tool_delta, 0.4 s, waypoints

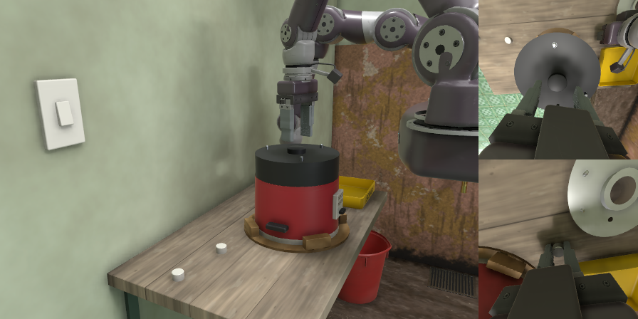R 145 388 1052, 1 100 0, 51 0 86, 23. L 132 163 850, 0 100 1, 70 0 71, 64. Base. Camera 402, -1 25 97, 100 3 0

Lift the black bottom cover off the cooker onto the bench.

R499500502500500500477 L500498531500500500500 B500500500
